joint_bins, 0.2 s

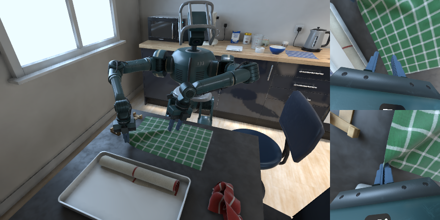R joints 98 39 -115 77 -79 72 -170, 550 -254 38, 1 1 -100, -43 90 0, 2. L joints 109 16 -110 84 -69 64 -74, 517 -3 146, 11 -24 -97, -68 69 -25, 36. Torso joints 273. Base. Camera 1214 147 705, -81 -23 -54, -27 96 0

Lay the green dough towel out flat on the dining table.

126 137 130 134 128 117 156 0 128 128 128 128 128 128 128 83 128 128 128 128
